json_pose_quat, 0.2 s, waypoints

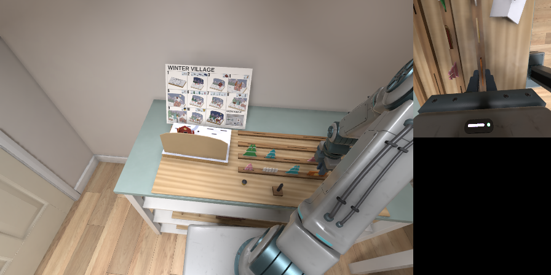R 415 -287 872, -1 -14 -99, -100 5 0, 14. Base. Camera 0 154 1542, 64 3 -77, 5 -100 0
{"arm": {"position": [0.415, -0.287, 0.872], "rotation": [0.049, 0.687, -0.724, 0.048], "gripper": 0.014}, "base": [0.000, 0.000, 0.000]}

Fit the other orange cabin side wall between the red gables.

{"arm": {"position": [0.416, -0.287, 0.858]}}
